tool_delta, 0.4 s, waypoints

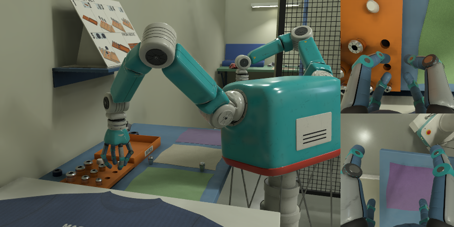R 346 345 1704, 0 100 0, -83 0 -56, 126, tips 0 -73 123, 72 0 123, 0 72 123, -72 0 123. L -183 426 1131, -3 100 1, 89 2 45, 35, tips 0 24 123, 25 0 123, 0 -25 123, -25 0 123. Base. Camera 488, 0 22 98, 100 1 0

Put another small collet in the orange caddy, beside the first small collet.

R500500500 L576639503498498500499t500500500i500500500m500500500r500500499 B500500500
